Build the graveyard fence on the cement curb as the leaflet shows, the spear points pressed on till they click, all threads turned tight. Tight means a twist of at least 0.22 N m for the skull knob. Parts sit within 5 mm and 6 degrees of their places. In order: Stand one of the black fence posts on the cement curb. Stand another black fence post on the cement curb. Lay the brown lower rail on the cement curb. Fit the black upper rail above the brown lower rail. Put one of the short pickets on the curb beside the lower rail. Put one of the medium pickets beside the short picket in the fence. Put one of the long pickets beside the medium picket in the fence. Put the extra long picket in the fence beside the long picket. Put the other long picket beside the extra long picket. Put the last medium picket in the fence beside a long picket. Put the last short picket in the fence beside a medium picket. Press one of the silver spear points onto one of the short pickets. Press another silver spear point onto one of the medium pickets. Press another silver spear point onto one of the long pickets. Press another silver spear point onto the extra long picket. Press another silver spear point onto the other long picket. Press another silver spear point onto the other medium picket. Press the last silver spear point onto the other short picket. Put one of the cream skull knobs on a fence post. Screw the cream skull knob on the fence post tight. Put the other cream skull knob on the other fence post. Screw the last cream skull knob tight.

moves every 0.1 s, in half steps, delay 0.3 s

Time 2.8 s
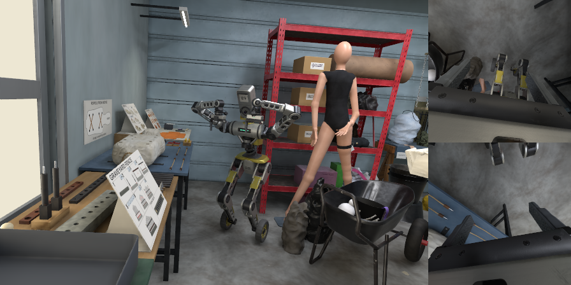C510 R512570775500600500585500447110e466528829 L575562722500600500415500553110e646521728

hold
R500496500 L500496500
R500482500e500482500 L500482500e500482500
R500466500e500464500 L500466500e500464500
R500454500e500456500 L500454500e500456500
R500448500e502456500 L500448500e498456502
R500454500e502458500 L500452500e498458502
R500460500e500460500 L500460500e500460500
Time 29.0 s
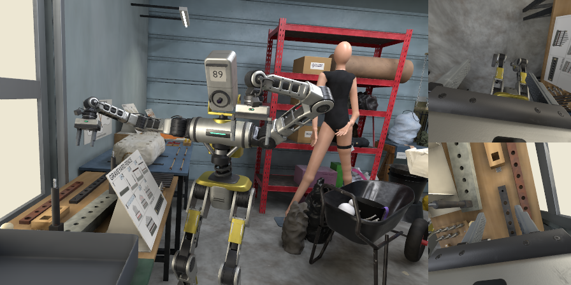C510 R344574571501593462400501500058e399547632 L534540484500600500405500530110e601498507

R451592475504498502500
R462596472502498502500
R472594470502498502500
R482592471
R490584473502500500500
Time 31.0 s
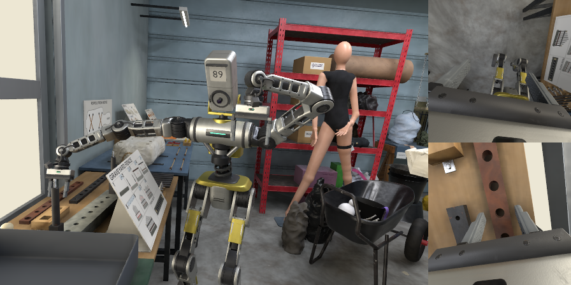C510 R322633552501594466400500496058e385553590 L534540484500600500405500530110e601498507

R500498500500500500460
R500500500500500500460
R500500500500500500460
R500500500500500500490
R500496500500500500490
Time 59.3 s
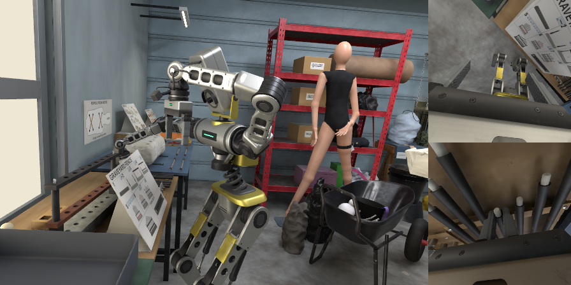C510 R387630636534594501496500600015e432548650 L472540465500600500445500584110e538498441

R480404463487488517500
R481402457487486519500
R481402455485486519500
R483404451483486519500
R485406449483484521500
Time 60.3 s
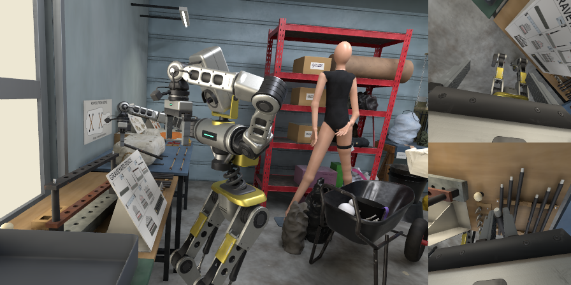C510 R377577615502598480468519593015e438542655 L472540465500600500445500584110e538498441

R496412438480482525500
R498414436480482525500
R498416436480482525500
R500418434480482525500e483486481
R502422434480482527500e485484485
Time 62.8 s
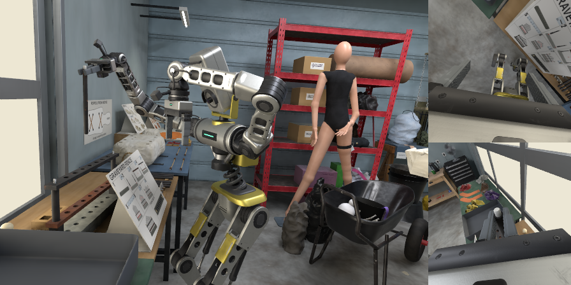C510 R374488506471535411405501531015e410520602 L472540465500600500445500584110e538498441

R498518396
R506536404
R513552415
R520568439
R526576462
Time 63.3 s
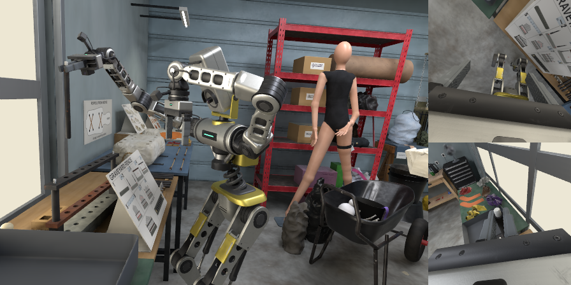C510 R373489477471535411405500531015e413514577 L472540465500600500445500584110e538498441

R525572485
R520562499500498500500
R512552503
R504542500
R500524500
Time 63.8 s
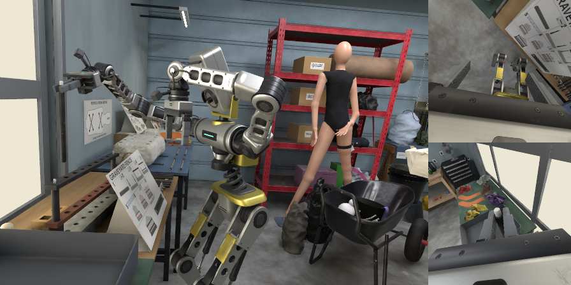C510 R379507462470534411405500532015e412522572 L472540465500600500445500584110e538498441

R500508500
hold
hold
hold
R502502500498502500500
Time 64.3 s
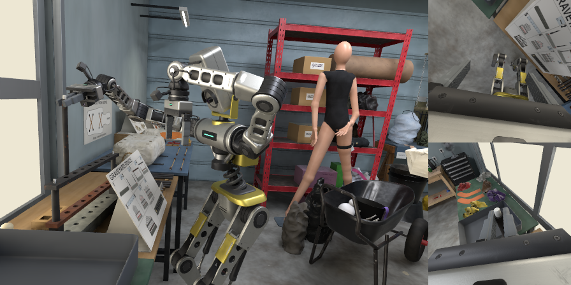C510 R380516462471534411405500531015e409527576 L472540465500600500445500584110e538498441

R502506500498502502500
R500508502
R500508500
R500510500
R502510500
R500508500
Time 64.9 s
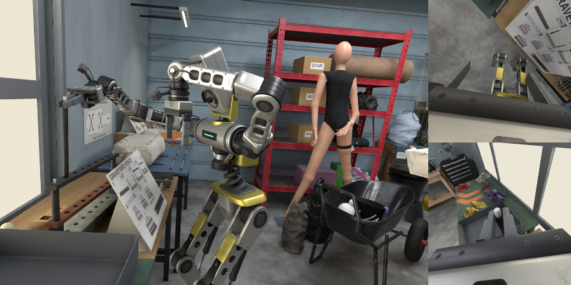C510 R380517463470533411405500532015e409528577 L472540465500600500445500584110e538498441

R500508500
hold
hold
R500500500
hold
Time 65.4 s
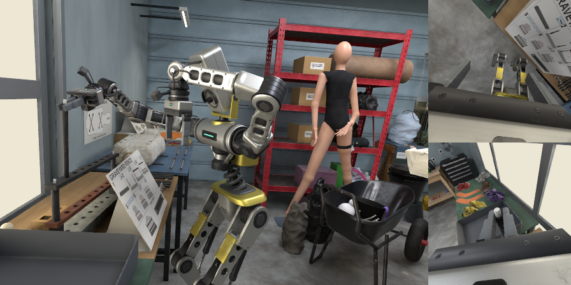C510 R380519462470533411405500532015e409529577 L472540465500600500445500584110e538498441

R500504500
R500522500
R500542500
R500560500
R500570500
R500578500
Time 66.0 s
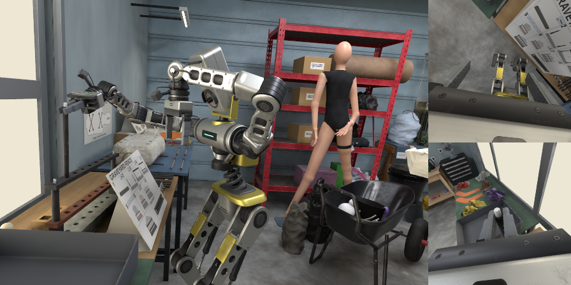C510 R380523462470534411405499532015e408530578 L472540465500600500445500584110e538498441

R500580500
R500580500e497534514
R500580500
R500578500
R500574500
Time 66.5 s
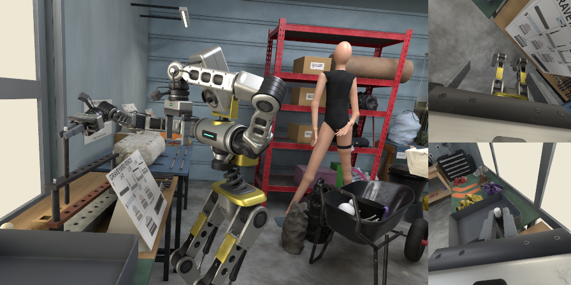C510 R381543462470533411405500531015e406540581 L472540465500600500445500584110e538498441

R500568500
R500558500
R500546500
R500536500
R502528500
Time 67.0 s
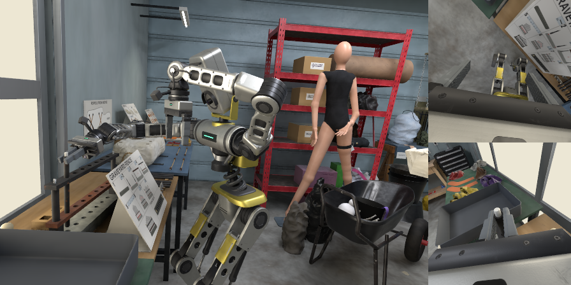C510 R380564462470533411405500532015e406551583 L472540465500600500445500584110e538499441

R500524500e504512502
R500514500e502502500
Re500498500
hold
hold
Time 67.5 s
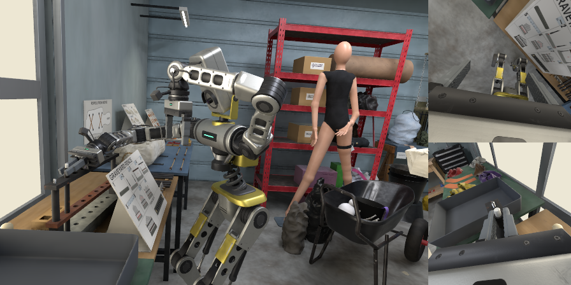C510 R380572462470533411405500531015e407557583 L472540465500600500445500584110e538498441

R500500500500502500512
hold
hold
R500500500
R500498502
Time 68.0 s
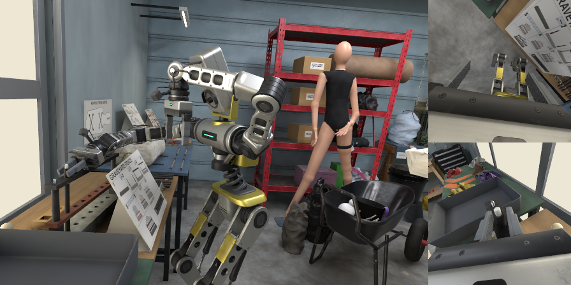C510 R380573463469533411405500532027e407557583 L472540465500600500445500584110e538498441

R505480514
R508460529
R511448543502500496500
R513446555504504492500
R505458576509508489500e496460562
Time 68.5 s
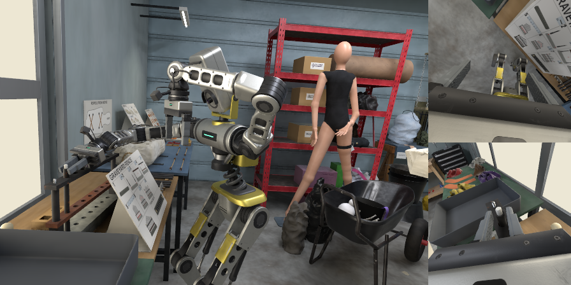C510 R381570465469533411405500532027e407556584 L472540465500600500445500584110e538498441

R498478596511510485500
R493492608513512481500
R491502610515514481500
R492508608515514481500
R490512608515514479500
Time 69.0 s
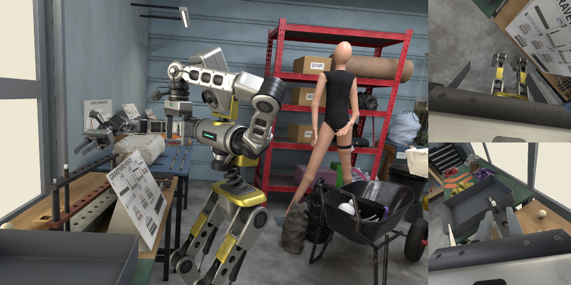C510 R382559485468542415408507539027e406548600 L472540465500600500445500584110e538498441

R489512610515514479500e527484576
R489514610515514479500e532484572 Le500494500
R491518610517514479500
R489522610517514477500
R489522610517514477500
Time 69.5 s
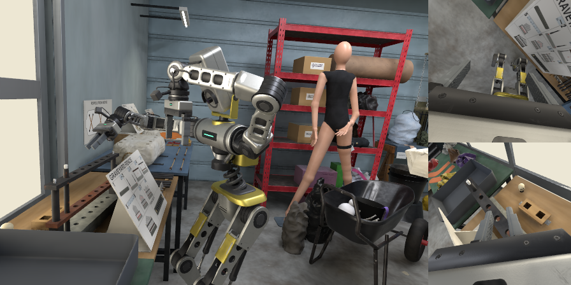C510 R380561515466559427416517552027e411544622 L472540465500600500445500584110e538498441

R491522610517516477500
R492522608517516477500
R492524608517516477500
R491528610517516477500
R493528610517516477500
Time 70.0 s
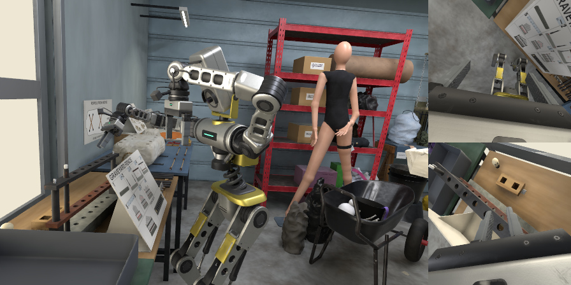C510 R377567545471576442429523566027e421543639 L472540465500600500445500584110e538498441

R493528608518516475500
R496528606518516475500
R496528606517516477500
R496530606517516479500
R498532606517516477500
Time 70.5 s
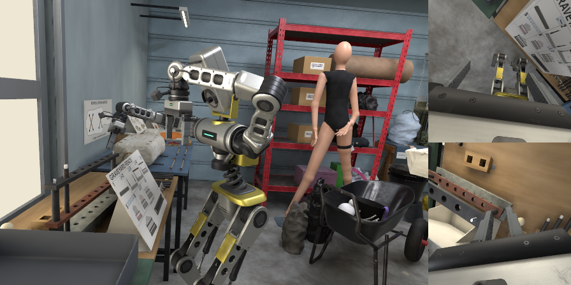C510 R375574575483590459446526580027e431542649 L472540465500600500445500584110e538498441

R498534604517516477500
R498536602517516479500
R500538604517516479500
R500540602517514479500
R502542600517514479500
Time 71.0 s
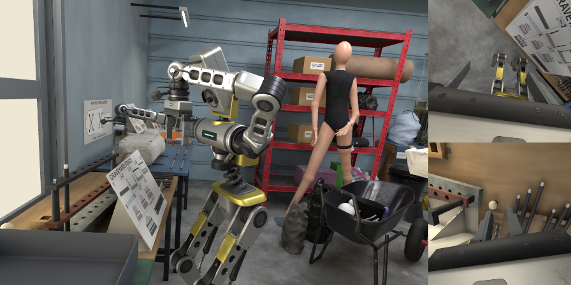C510 R374583604498597476464522591027e436542653 L472540465500600500445500584110e538498441

R504546598517514479500
R504550594515514481500
R507556591515514481500
R511562587515514481500
R515570577515512483500
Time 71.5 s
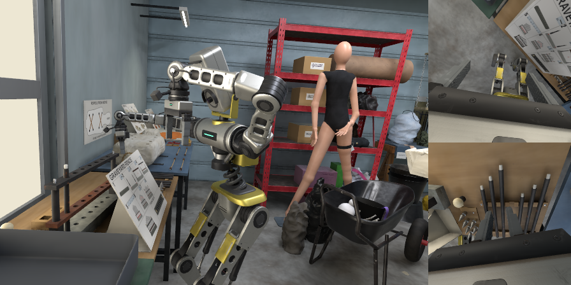C510 R374595632515598490481513597027e437543654 L472540465500600500445500584110e538498441

R520578565513512485500
R525582544511510487500
R529582524509506490500
R525572510
R522560503
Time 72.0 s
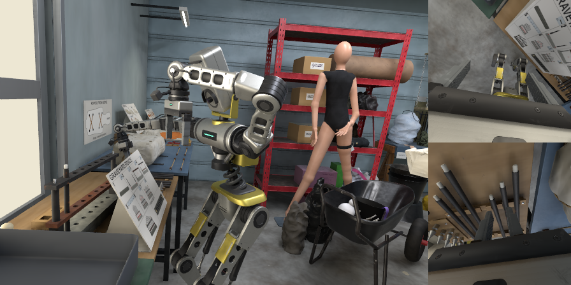C510 R378614653531595499495502600027e432546650 L472540465500600500445500584110e538498441

R518548499500500500500
R514538499
R510530499
R508524500
R504514500
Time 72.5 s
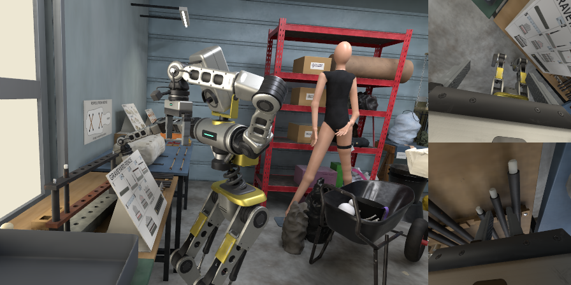C510 R385631655534594502496500600027e431549649 L472540465500600500445500584110e538498441

R502504500
hold
hold
R500500500500500500473
hold
hold
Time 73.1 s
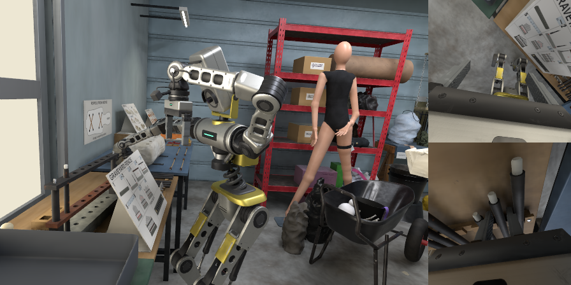C510 R386635655534594502496500600027e431550649 L472540465500600500445500584110e538498441

hold
R500496500
R500476500
R498452498
R490428491496496506500
R481414483491492511500
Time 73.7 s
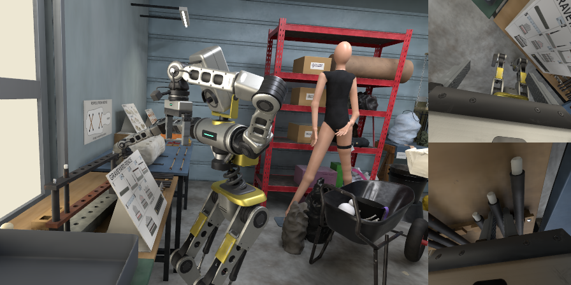C510 R386635655534594502496500600015e431550649 L472540465500600500445500584110e538498441

R479408475489490513500
R480406469487490513500
R480404467487488515500
R478404463487488517500
R480406459485488519500
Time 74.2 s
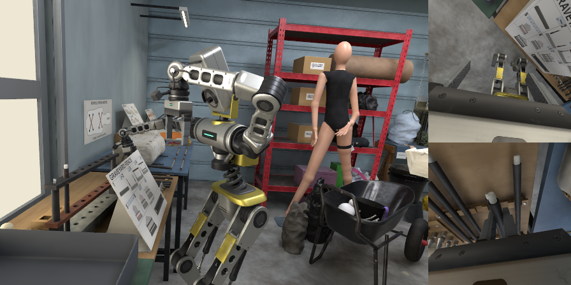C510 R383615652527596498491504599015e438544654 L472540465500600500445500584110e538498441

R483408455485486519500
R485408451485484519500
R485408447485484521500
R485408445483484521500
R487410443481484521500
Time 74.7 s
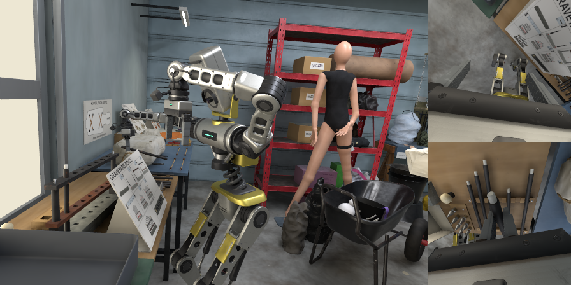C510 R378589641511599488477515596015e443540658 L472540465500600500445500584110e538498441

R490412441483484523500
R492412439482484525500
R494412438480482525500
R496414436480482525500
R498416436480482525500
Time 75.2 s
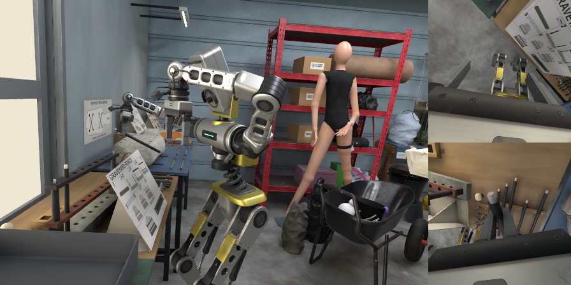C510 R374564626493596472459523588015e442540657 L472540465500600500445500584110e538498441

R498420434480482525500
R500422434480482525500
R502424434482482525500
R504428434483482523500
R504430432480482525500e481494481
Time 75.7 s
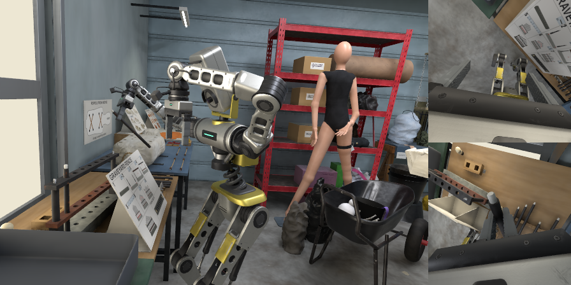C510 R373540608478585453439525575015e436540654 L472540465500600500445500584110e538498441

R504432432480482525500e483490483
R506434430480482525500
R506436428480482525500
R506438426480482525500
R507440422480482525500
